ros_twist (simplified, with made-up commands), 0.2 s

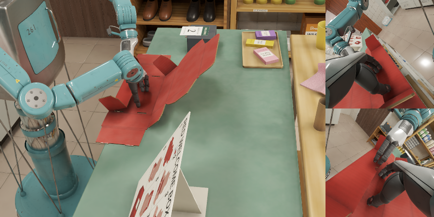R 474 -35 877, 6 1 -100, 0 100 1, 73, tips 14 2 124, 20 89 125, 4 90 125. L 422 57 894, 19 0 -98, -7 100 -1, 51, tips 16 -12 124, 21 -81 125, 5 -76 123. Base. Camera 836 -1095 1690, -21 76 -62, 98 20 -7

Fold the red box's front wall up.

right_twist: {linear: {x: 0.000, y: 0.000, z: 0.000}, angular: {x: 0.00, y: 0.00, z: 0.00}}
right_gripper: {position: 0.071}
right_thumb: {thumb_x: 0.000, thumb_y: 0.000, thumb_z: 0.000}
right_index: {index_x: 0.000, index_y: 0.000, index_z: 0.000}
right_middle: {middle_x: 0.000, middle_y: 0.000, middle_z: 0.000}
left_twist: {linear: {x: -0.061, y: -0.005, z: 0.106}, angular: {x: 0.02, y: -0.30, z: -0.03}}
left_gripper: {position: 0.054}
left_thumb: {thumb_x: -0.003, thumb_y: -0.007, thumb_z: 0.000}
left_index: {index_x: 0.000, index_y: 0.000, index_z: 0.000}
left_middle: {middle_x: -0.003, middle_y: -0.010, middle_z: 0.004}
cmd_vel: {linear: {x: 0.000, y: 0.000}, angular: {z: 0.00}}
